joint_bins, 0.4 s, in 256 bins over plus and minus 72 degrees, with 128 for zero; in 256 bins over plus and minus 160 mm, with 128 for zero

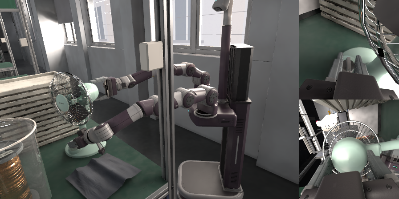R joints -41 58 13 32 141 16 -52, 634 353 270, 64 77 0, 1 0 -100, 84. L joints 40 82 -4 29 70 54 -93, 701 510 59, 86 -27 -44, -30 -95 0, 30. Torso joints 545. Camera 178 1263 563, 17 -92 -34, -98 -16 -6

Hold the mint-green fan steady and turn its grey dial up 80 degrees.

128 128 128 128 128 128 128 220 128 128 128 128 128 128 128 53 128
